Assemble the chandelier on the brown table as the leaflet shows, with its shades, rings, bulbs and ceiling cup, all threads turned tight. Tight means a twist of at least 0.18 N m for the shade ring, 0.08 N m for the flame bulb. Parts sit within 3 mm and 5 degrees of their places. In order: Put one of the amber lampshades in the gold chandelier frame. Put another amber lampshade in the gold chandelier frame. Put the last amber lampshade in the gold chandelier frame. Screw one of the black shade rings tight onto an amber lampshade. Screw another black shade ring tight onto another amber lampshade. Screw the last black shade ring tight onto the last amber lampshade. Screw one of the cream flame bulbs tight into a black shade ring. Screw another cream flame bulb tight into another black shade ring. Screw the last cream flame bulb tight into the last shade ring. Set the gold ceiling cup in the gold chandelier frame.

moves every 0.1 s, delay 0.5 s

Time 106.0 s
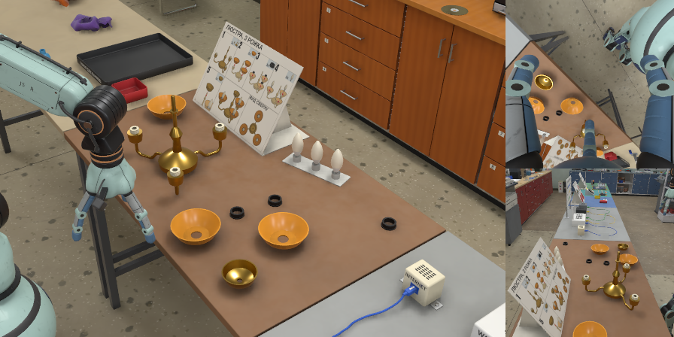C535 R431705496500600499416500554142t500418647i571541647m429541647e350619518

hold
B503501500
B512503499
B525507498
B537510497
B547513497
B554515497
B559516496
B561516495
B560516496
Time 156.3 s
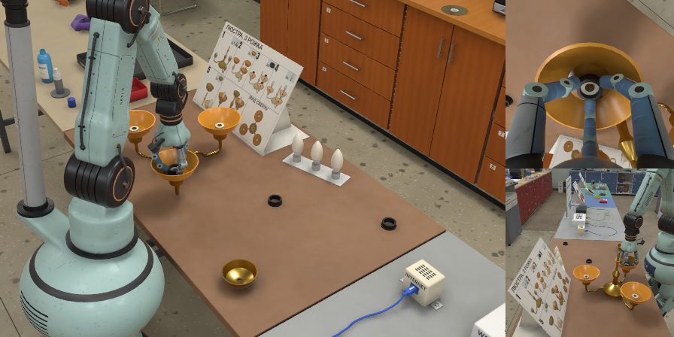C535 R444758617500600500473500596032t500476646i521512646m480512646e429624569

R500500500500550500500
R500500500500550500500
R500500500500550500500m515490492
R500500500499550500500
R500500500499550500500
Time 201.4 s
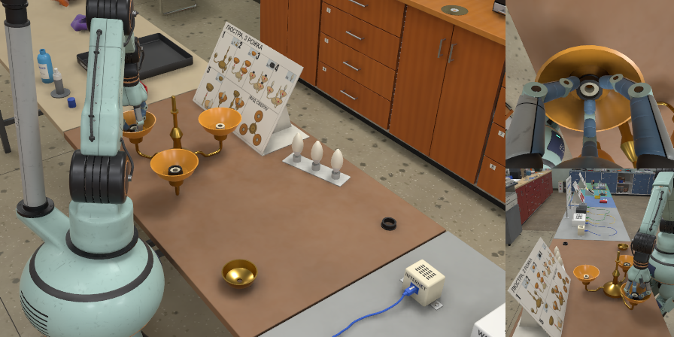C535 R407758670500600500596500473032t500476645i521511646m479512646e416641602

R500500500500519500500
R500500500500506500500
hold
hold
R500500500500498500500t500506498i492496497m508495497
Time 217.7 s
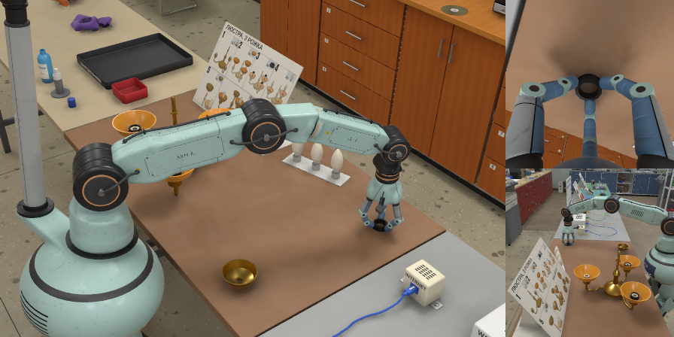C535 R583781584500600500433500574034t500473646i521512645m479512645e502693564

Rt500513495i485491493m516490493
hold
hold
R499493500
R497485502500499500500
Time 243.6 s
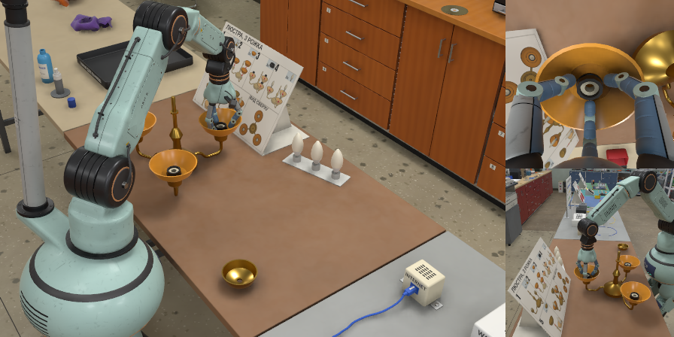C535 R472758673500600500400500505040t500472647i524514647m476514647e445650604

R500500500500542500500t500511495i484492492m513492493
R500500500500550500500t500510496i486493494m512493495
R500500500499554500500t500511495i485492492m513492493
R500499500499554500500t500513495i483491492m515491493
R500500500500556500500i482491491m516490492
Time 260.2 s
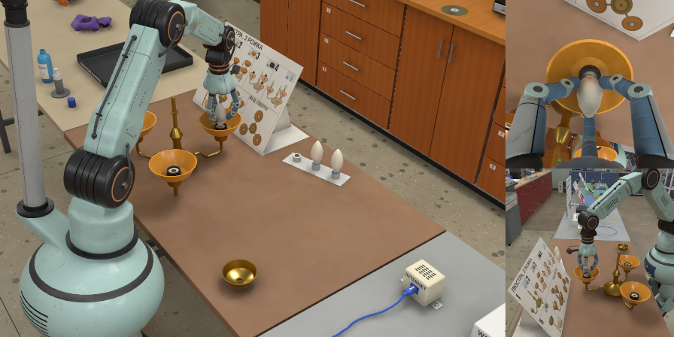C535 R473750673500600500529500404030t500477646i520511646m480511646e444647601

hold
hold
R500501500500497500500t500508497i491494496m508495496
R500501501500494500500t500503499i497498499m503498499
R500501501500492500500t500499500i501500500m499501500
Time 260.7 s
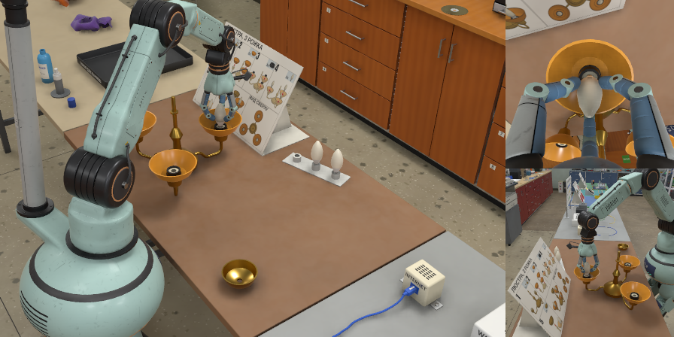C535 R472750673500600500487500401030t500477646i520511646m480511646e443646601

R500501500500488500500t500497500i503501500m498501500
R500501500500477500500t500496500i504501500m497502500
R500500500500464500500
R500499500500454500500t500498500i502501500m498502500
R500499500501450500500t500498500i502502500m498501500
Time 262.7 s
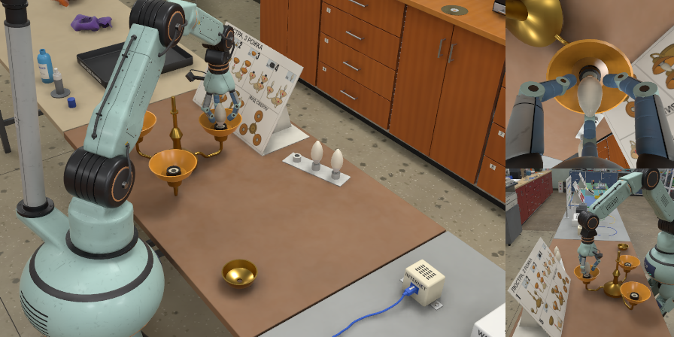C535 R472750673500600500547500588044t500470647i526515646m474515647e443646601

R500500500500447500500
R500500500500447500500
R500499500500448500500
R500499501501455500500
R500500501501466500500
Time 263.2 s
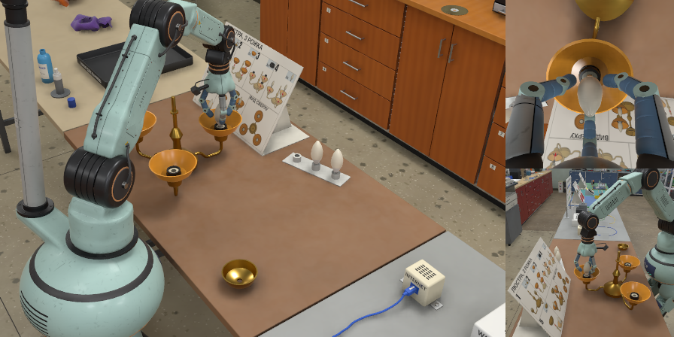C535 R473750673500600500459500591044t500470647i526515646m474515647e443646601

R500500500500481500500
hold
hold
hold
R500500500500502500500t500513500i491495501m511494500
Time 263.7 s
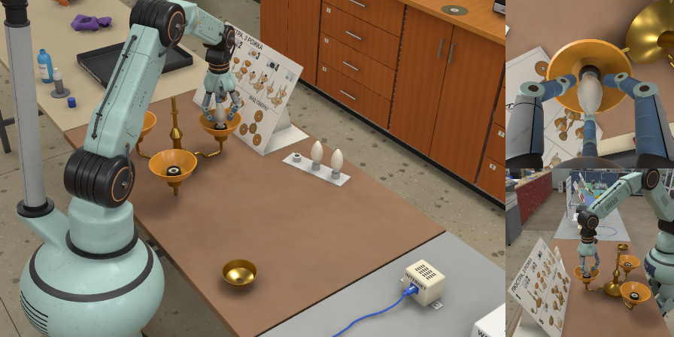C535 R473750673500600500402500518044t500470647i526515646m474515647e443646601

R500500500500504500500
R500500500500506500500t500511499i490494500m511494499
R500501500500510500500t500504498i497498498m503498498
R499501500500519500500t500508496i491495495m508494495
R499501500500529500500t500512494i486492492m513491492
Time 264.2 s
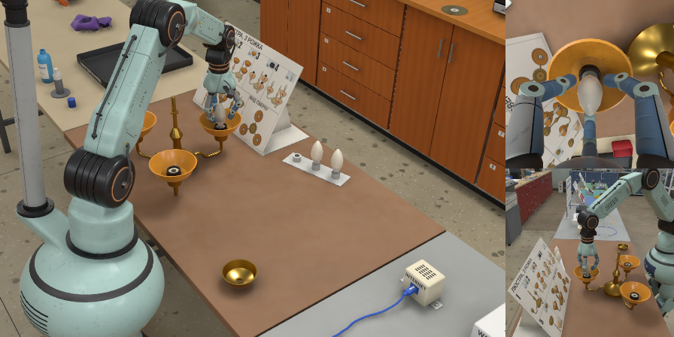C535 R473749673500600500401500513043t500471647i526515646m474515647e443646601

R500501500500541500500t500514494i485492492m515490492
R500500500499550500500m515491493
R499500500499553500500i486492493
R499500500500553500500
R500500500500554500500
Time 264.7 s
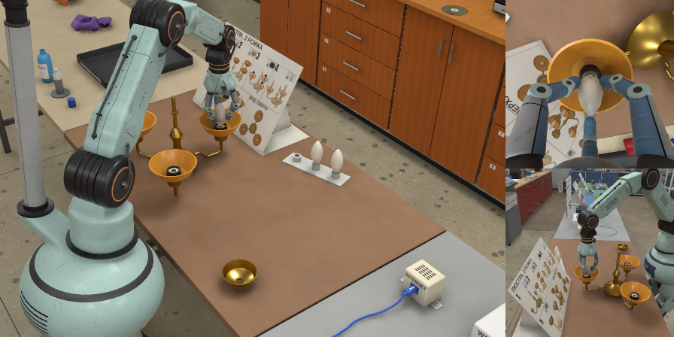C535 R473750673500600500409500542030t500478647i520512647m480511647e443646601

R500500500500554500500
R500500500500554500500
R500500500500555500500
R500500501500554500500
R500500501500554500500
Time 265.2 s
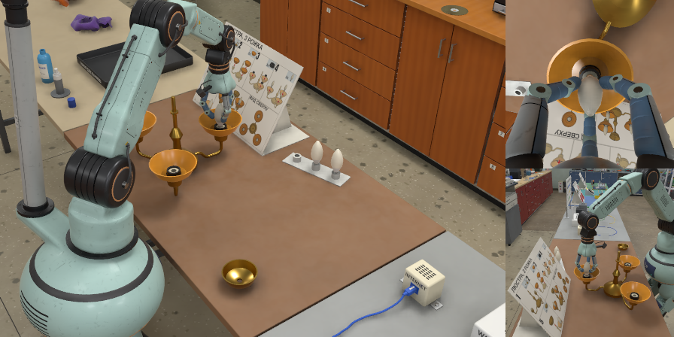C535 R473750673500600500475500597029t500478647i520512647m481511647e443646601

R500500500500554500500
R500500500500554500500
R500500500500554500500
R500501500500554500500
R501501500500554500500
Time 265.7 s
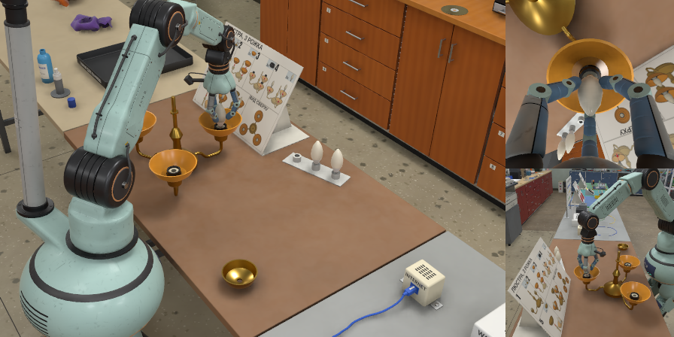C535 R473750673500600500570500571029t500478647i520511647m481511647e443646601

R501500500500555500500
R501500500500554500500
R501501500500554500500
R501501500499555500500
R501500500499553500500
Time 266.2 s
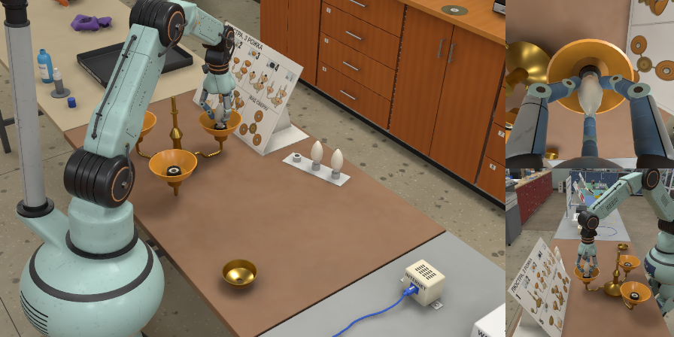C535 R472750673500600500598500478029t500478647i520511647m481511647e443646601

R500500500500545500500
R500501500500535500500
R500500500500519500500
hold
R500500500500501500500
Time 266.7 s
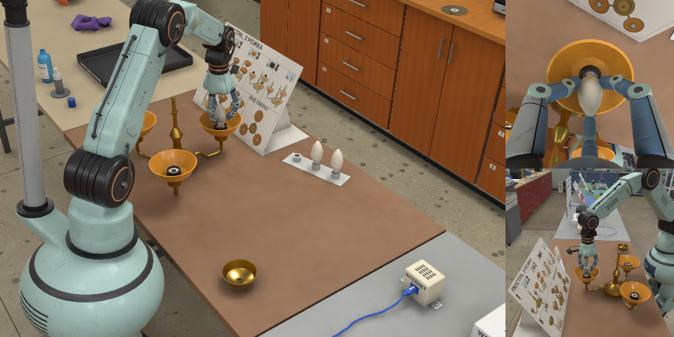C535 R472750673500600500532500405029t500478647i520512646m480511647e444647601

hold
Rt500510496i490493496m511493495
R500500500500498500500t500503499i496498499m504497499
R500500500500495500500t500499500i501501500m499501500
R500501500500492500500t500497500i503501500m497502500
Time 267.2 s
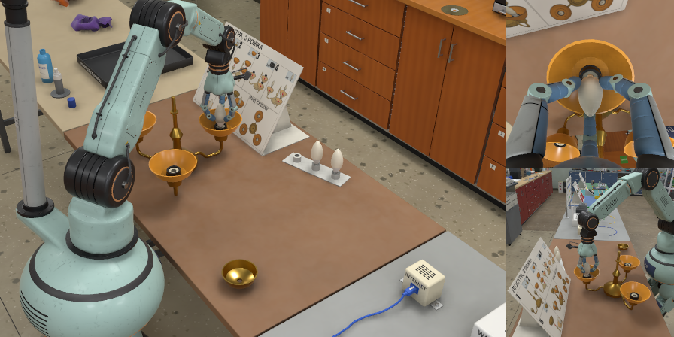C535 R472750673500600500489500401029t500478647i520512646m481511647e444646601

R500501500500488500500t500495500i504502500m496503500
R500500500500478500500t500492499i507503499m494504499
R500500500500466500500t500495499i504502499m496502499
R500500500500456500500i501501500
R500500500500449500500
R500500500501446500500
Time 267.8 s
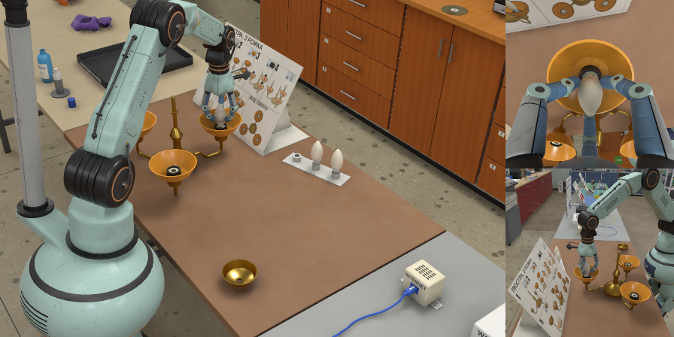C535 R472750673500600500498500400035t500475647i522513647m478512647e444647601

R500500500501447500500
R501500500500448500500
R500500500500446500500
R500500500500447500500
R500500500500447500500
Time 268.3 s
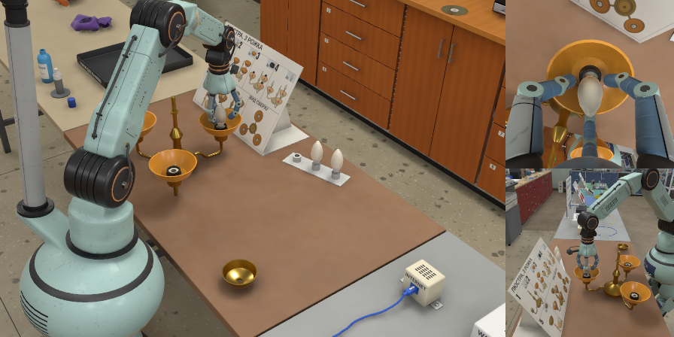C535 R472750673500600500575500434045t500470646i526515647m474515646e443647601

R500500500500448500500
R500500500501446500500
R500500500501446500500
R500500500500447500500
R500500500500447500500
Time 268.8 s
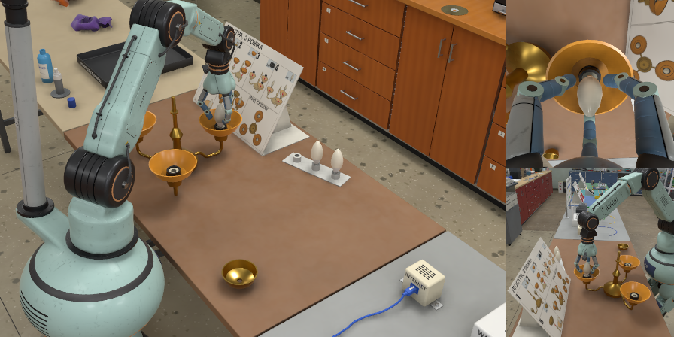C535 R473750673500600500596500527045t500470646i526515647m474515646e443647601

R500500500500447500500
R500500500500447500500
R500500500500447500500
R500500500500447500500
R500500500500447500500
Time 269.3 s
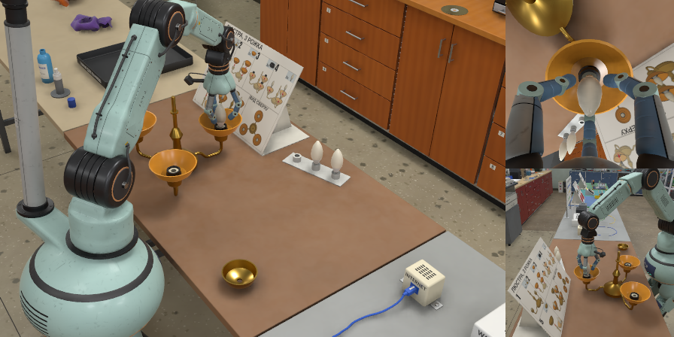C535 R473750673500600501529499596045t500470646i526515647m474515646e443646601

R500500500500448500500
R500500500500448500500
R500500500500455500500
R500500500500465500500
R500500500500480500500
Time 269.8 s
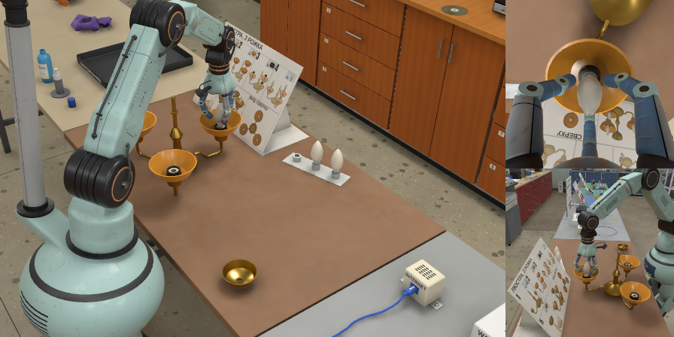C535 R473750673500600500435500576045t500470646i526515647m474515646e444647601

hold
hold
R500499500501503500500t500505500i495497500m505498500
R500500500500505500500t500511500i490494500m510495500
R500500500500506500500t500511500i490494500m510494500
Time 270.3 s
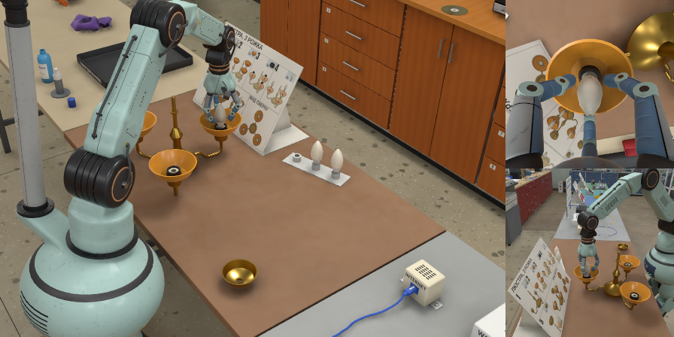C535 R473750673500600500401500515045t500470646i526515647m474515646e444647601

R500500500500509500500t500506500i496497500m505497500
R500500500500519500500t500502498i495497497m503498498
R500501500500530500500t500506496i489494494m508495495
R500501500500541500500t500509495i486493492m511493493
R500500500499549500500t500510496m511493494
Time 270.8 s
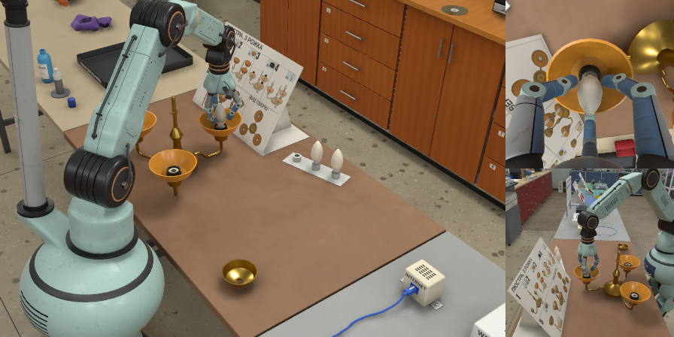C535 R473750673500600500402500519031t500476647i521512648m480512647e444647601

R500500500499553500500
R500500500500554500500t500509496
R500500500500554500500
R500500500500554500500
R500500500500555500500
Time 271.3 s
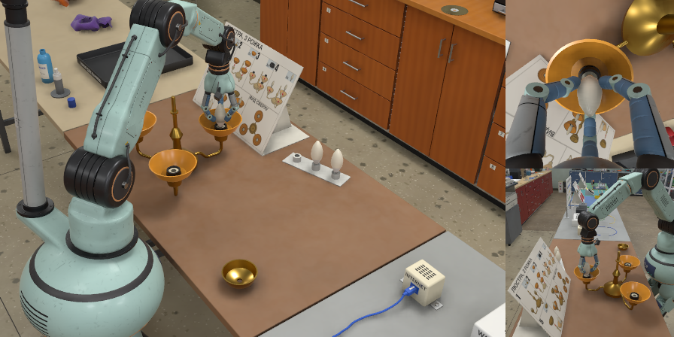C535 R473750673500600500425500566030t500477646i520511646m480512646e444647601

R500500500500554500500
R500500500499553500500
R500500500499555500500
R500500500500555500500
R500500500500554500500
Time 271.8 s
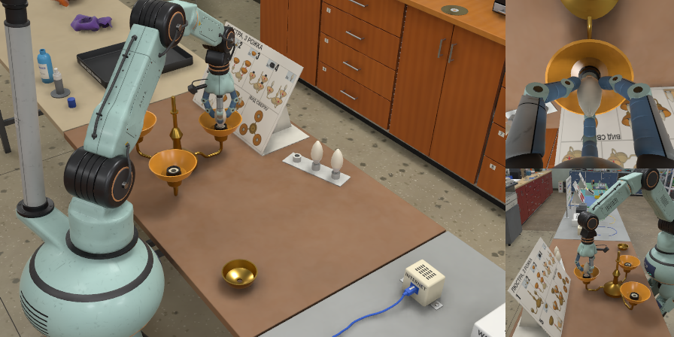C535 R473750673500600500517500599030t500477646i519511646m480511646e443647601

R500500500500554500500
R500500500500554500500
R500500500500554500500
R500500500500555500500
R500500500500554500500
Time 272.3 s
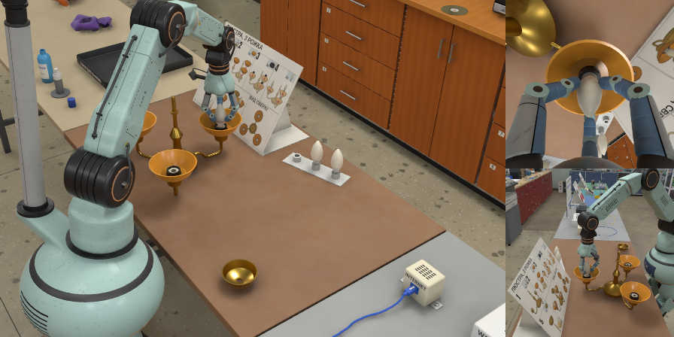C535 R473751673500600500596500527030t500477646i519511646m480511646e444647601

R500500500500555500500
R500500500500554500500i488493494
R499500500500552500500
R499500500499545500500
R500500500499535500500
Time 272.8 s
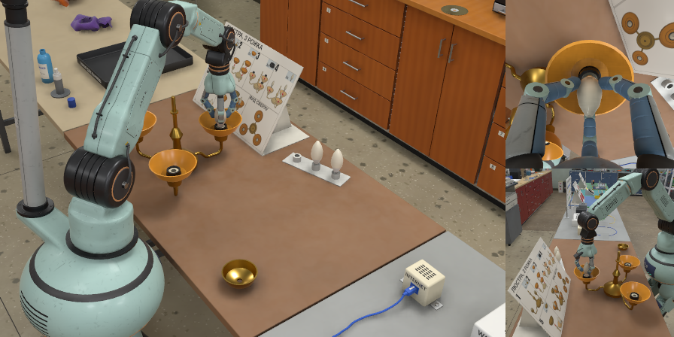C535 R473751673500600500573500432030t500477646i519511646m480512646e444647601

R500500500500520500500
hold
R500500500500501500500
hold
hold
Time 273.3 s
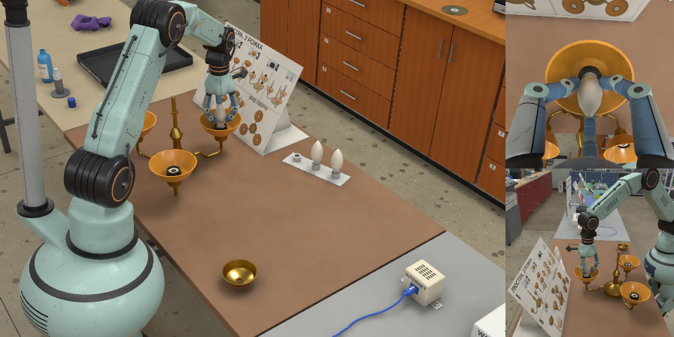C535 R473751673500600500494500400030t500477646i520511646m480512646e444647601

R500500500500498500500t500507497i491494496m508494496
R500500500500495500500t500502499i497498499m503498499
R500500500500492500500t500499500i501500500m499501500
R500500501500488500500t500497500i503502500m498502500
R500500500500478500500t500496500i504502500m497503500
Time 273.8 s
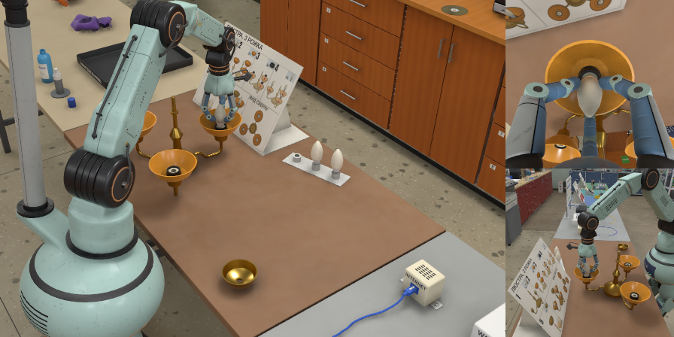C535 R473751673500600500488500401030t500477646i520511646m480512646e444647601

R500500500500466500500
R500500500501456500500i503501500m498501500
R500500500501450500500t500499500i502501500m498501500
R500499500500447500500t500499500
R500500500500447500500
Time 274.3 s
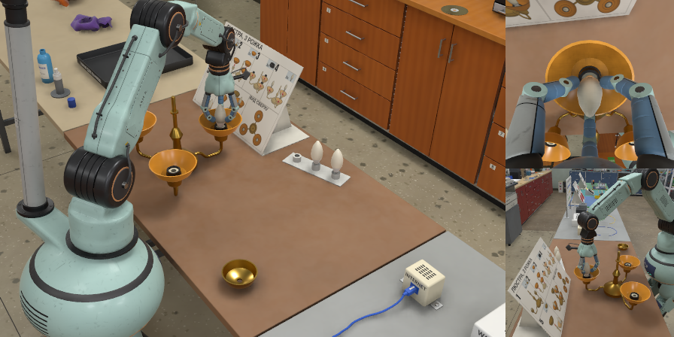C535 R473751673500600500517500402037t500473646i523513646m477514646e444647601

R500500500500446500500t500499500i501501500m499500500
R500500500500446500500
R500500500500447500500
R500500500500447500500
R500500500500446500500
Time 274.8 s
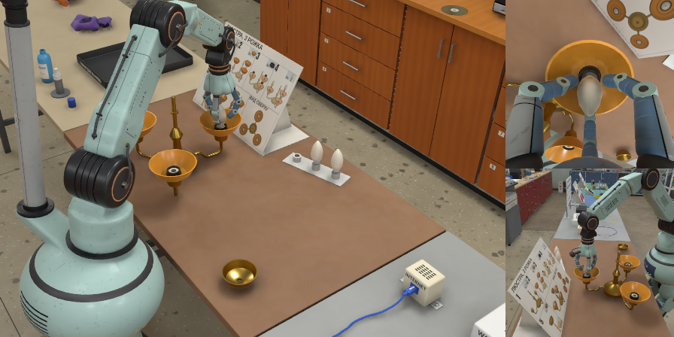C535 R473751673500600500591500458042t500471646i525514646m475515646e444647601

R500500500500446501500
R500500500500446501500
R500500500500447500500
R500500500501447500500
R500500500501447500500
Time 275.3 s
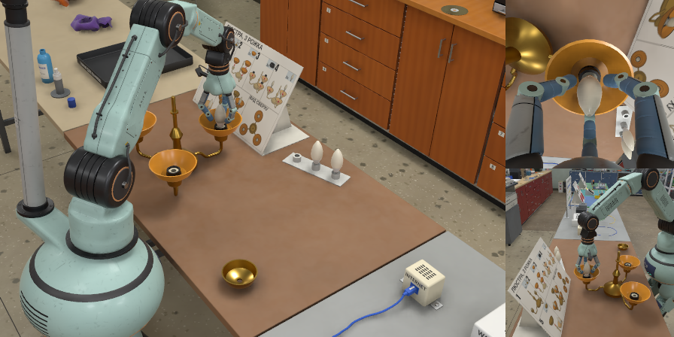C535 R473751673500600500589500545043t500471646i526515646m474515646e443647601

R500500500500447500500
R500500500500447500500
R500500500500446500500
R500500500500447500500
R500500500500446500500
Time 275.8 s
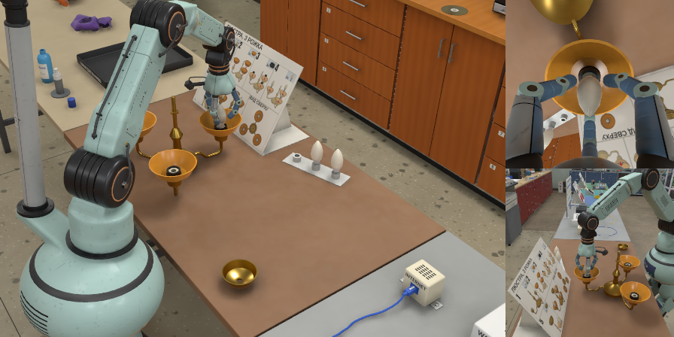C535 R473751673500600501508499600043t500471646i526515646m474515646e444647601

R500500500500447500500
R500500500500455500500
R500500500501465500500
R500500500501481500500
R500500500500494500500
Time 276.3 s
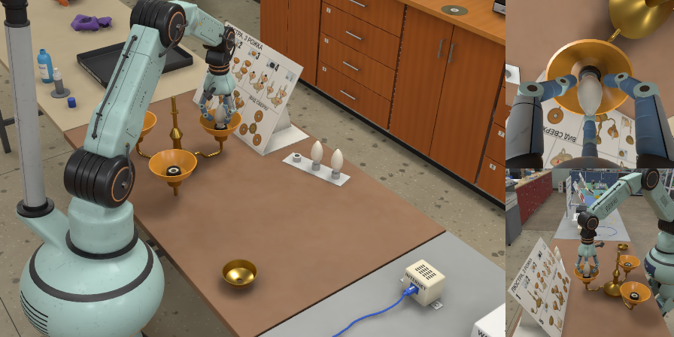C535 R473751673500600500420500561043t500471646i526515646m474515646e444647601

hold
hold
R500500500500503500500t500510500i490494500m509495500
R500500500500505500500
R500500500500506500500t500511500i490494500m510494500
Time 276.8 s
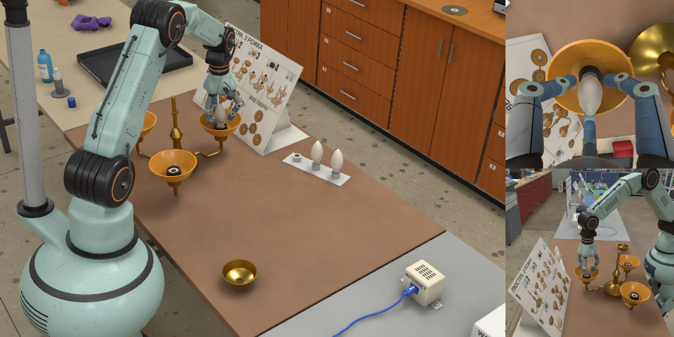C535 R473751673500600500401500512043t500471646i526515646m474515646e444647601

R500500500500509500500t500501499i497498498m502499499
R500501500500518500500t500506496i490494494m508495495
R500501500500529500500t500511494i484491490m515491491
R500500500500541500500t500510495i486492492m513492493
R500500500499550500500t500511495i486492492m513492493
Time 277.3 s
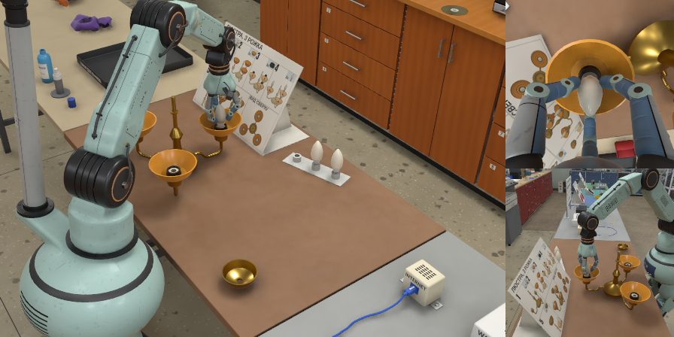C535 R473750673500600500402500518031t500477647i521512648m480512647e444647601

R500500500499554500500t500512495i484491492m514491492
R500499500500553500500
R500499500500555500500
R500499500500555500500
R500499500500555500500
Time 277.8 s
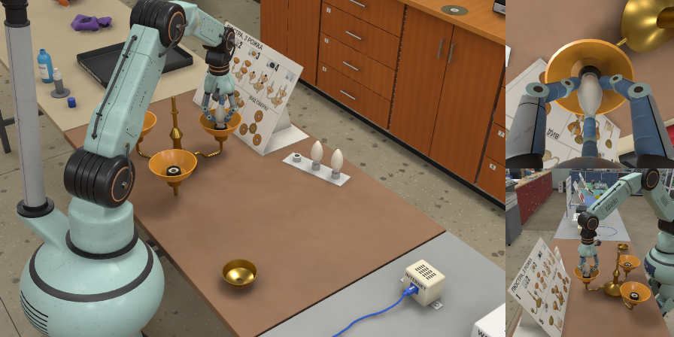C535 R473751673500600500431500573029t500477646i520511646m481511646e444647601

R500499500500554500500
R500499500500554500500
R500500500500554500500
R499500500500555500500
R500499500500555500500
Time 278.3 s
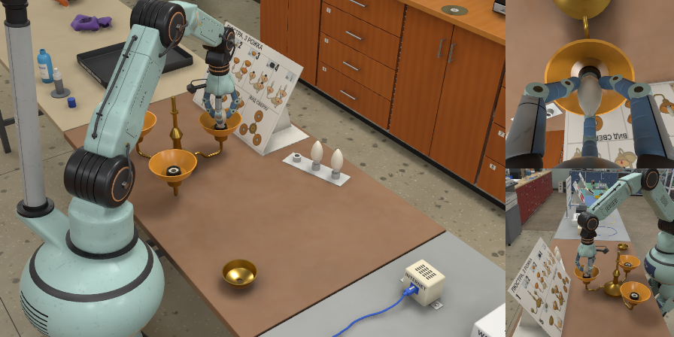C535 R473751673500600500525500597029t500477646i520511646m481511646e444647601

R500499500500553500500
R500500500500554500500
R500499500500554500500
R500499500500553500500
R500500500500554500500
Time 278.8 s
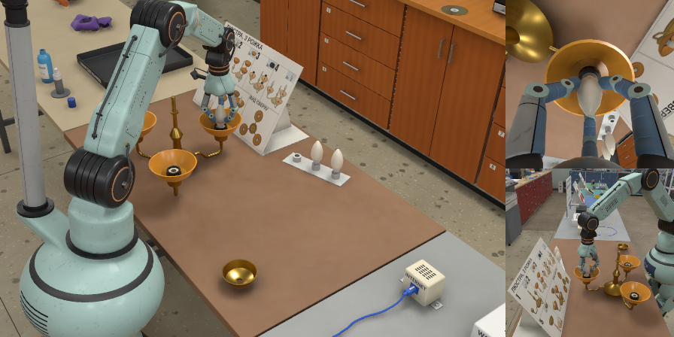C535 R473751673500600500598500518029t500477646i520511646m480511646e444647601

R500500500500553500500
R500499500500549500500t500510496i487493494m511491494
R500499501500543500500t500508497i489496496m507492496
R500500501499536500500t500509496i486496494m509490495
R500500500499531500500t500510495i483497493m510486493
